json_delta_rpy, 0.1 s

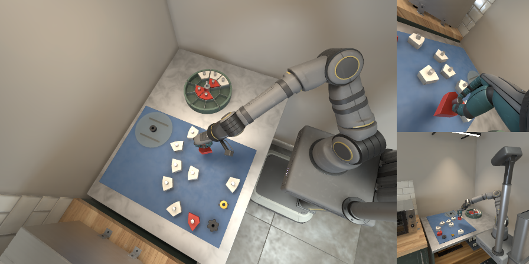R 522 168 118, 0 0 -100, 91 40 0, 5, tips 12 26 104, 13 49 106, 6 37 55. Base. Camera 374 345 855, 24 -28 -93, -90 -43 -10

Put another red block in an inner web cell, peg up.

{"arm": {"position": {"x": 5.1, "y": -14.8, "z": -0.3}, "rotation": {"roll": 0.1, "pitch": 0.1, "yaw": -3.9}, "grip": 0.00}}
